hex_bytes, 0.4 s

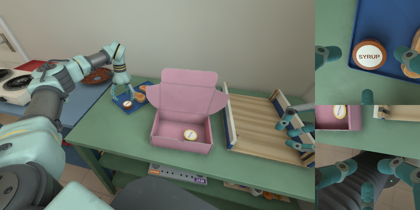R 342 292 210, -38 90 23, 65 44 -62, 31, tips 0 -24 147, 20 12 147, -20 12 147. L -178 464 583, 2 99 -11, 4 11 99, 76, tips 0 46 146, 39 -22 147, -40 -23 147. Base. Head 28 42. Camera 543, 0 67 74, 100 0 0

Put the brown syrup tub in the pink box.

800800800800800800C6F8008008008008008008008008007DA8029A57C27766FE76C800800800800800800800800800800800800800800
